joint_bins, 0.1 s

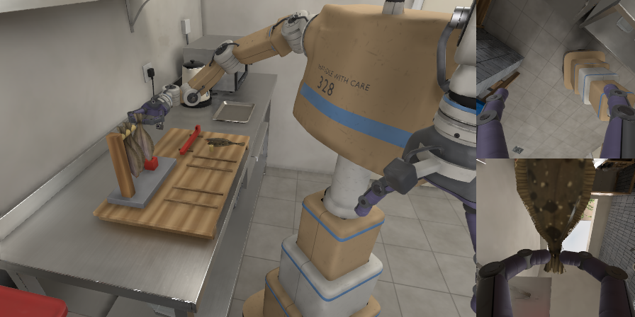R joints 48 61 -89 57 45 54 4, 512 -389 1147, 64 77 0, -77 64 0, 10, tips 0 -14 130, 0 12 130. L joints -25 137 43 117 -74 40 -119, 321 346 1268, 0 0 -100, 0 -100 0, 126, tips 0 75 146, 0 -74 147. Torso joints 671. Base. Camera 601 453 1531, -38 -75 -54, -89 45 1

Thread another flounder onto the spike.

130 127 126 129 126 126 127 0 128 128 128 128 128 129 128 128 128 128 128 128 128 255 128 128 128 128 128 128 128 128 128 128
